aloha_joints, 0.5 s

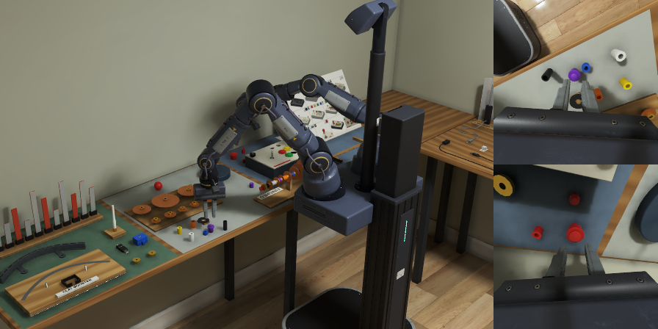R joints -19 78 2 40 -27 55 16, 693 30 74, 27 7 -96, -26 97 0, 29. L joints 58 22 7 108 -25 37 -64, 284 517 76, -1 0 -100, 51 86 0, 18. Torso joints 541. Base. Camera -1454 1953 1372, 66 -61 -44, -68 -73 0
[1.010, 0.384, 0.114, 1.879, -0.443, 0.645, -1.117, 0.16, -0.325, 1.359, 0.041, 0.700, -0.477, 0.959, 0.277, 0.27, 0.541, 0.000, 0.000, 0.000]

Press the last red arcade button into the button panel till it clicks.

[1.011, 0.463, 0.086, 1.892, -0.476, 0.542, -1.094, 0.16, -0.310, 1.423, 0.034, 0.670, -0.479, 0.921, 0.275, 0.27, 0.541, 0.000, 0.000, 0.000]
